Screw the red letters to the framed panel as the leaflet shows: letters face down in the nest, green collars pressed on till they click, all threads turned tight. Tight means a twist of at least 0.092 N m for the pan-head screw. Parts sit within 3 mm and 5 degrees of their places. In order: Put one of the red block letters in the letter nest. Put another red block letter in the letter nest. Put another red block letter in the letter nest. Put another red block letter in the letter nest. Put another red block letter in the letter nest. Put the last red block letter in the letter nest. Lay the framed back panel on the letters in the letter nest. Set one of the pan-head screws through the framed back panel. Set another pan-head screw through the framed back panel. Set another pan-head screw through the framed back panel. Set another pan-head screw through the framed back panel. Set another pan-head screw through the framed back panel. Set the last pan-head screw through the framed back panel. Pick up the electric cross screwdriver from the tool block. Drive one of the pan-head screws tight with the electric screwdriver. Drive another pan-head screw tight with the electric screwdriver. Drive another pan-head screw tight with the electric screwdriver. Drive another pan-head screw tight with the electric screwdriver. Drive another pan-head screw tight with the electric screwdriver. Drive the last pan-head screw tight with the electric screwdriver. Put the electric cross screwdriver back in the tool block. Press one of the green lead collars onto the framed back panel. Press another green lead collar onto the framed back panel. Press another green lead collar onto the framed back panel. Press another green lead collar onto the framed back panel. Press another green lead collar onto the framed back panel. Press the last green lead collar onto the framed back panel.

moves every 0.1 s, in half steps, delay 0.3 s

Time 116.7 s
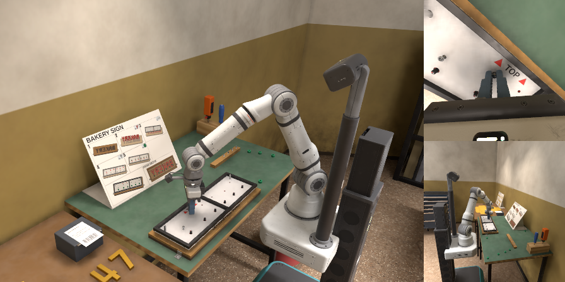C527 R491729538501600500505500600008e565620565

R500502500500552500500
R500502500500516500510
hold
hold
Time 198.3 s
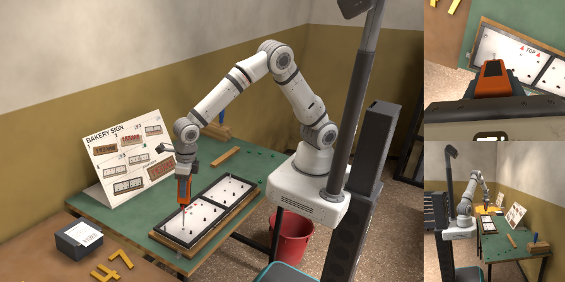C527 R485688517500600500512500599042e555576554

R514492641502508500500
R514492642502508500500
R514492642502508500500
R514492644500508500500
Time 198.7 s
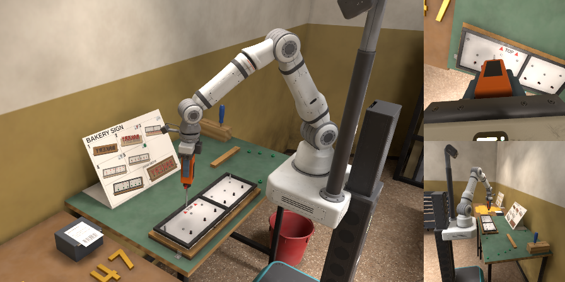C527 R487682540500600499517501599042e561569566

R512494643500510500500
R512494643502510500500
R512492643502508500500
R512492643502508500500
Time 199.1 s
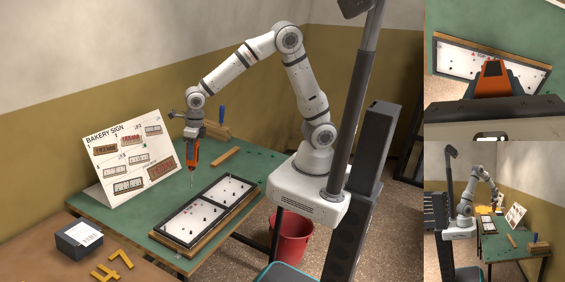C527 R490680572500600499524501597042e565566578

R512492643502508500500
R512494643502508500500
R512494643502508500500
R512492645502508500500
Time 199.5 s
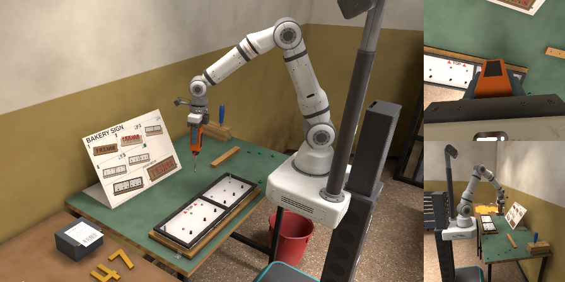C527 R492679601500600499530501596042e567565589

R512492645500508500500
R512492643500510500500
R512494643502510500500
R512492643502508500500
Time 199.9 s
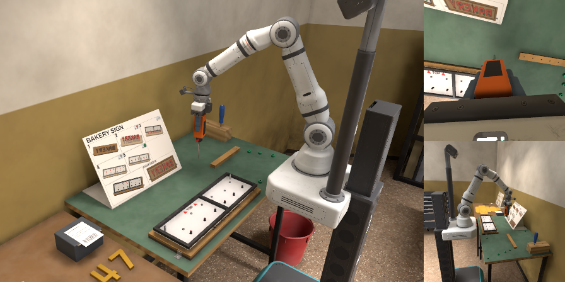C527 R494678626500600499534501594042e566567600

R512492643502508500500
R512494645502508500500
R511494645502508500500
R511494645500508500500
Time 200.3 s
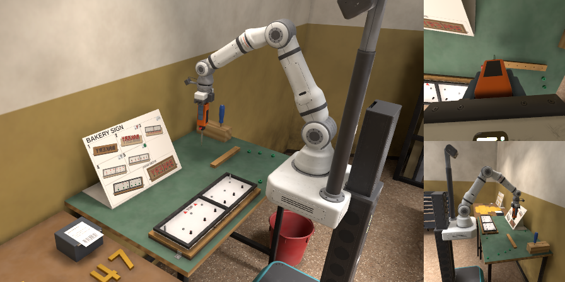C527 R497677658500600499541501591042e564572613

R512492643500508500500
R512492643502510502500
R512492643502510502500
R512494643502508500500
